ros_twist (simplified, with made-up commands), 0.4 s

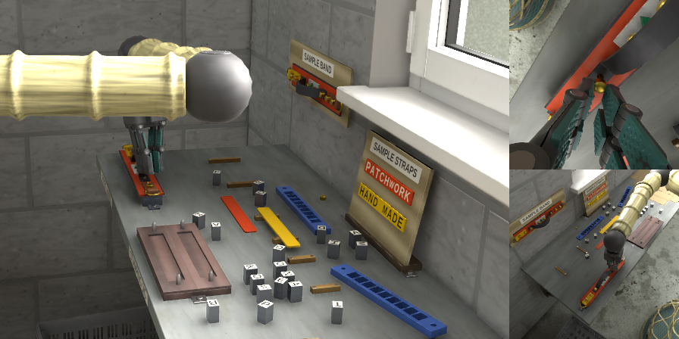R 586 20 64, 4 -19 -98, 97 25 -1, 13. Camera 88 -1552 612, 41 86 -32, 91 -42 4

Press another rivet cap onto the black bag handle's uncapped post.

twist: {linear: {x: -0.002, y: 0.005, z: -0.024}, angular: {x: 0.00, y: 0.00, z: 0.00}}
gripper: {position: 0.000}
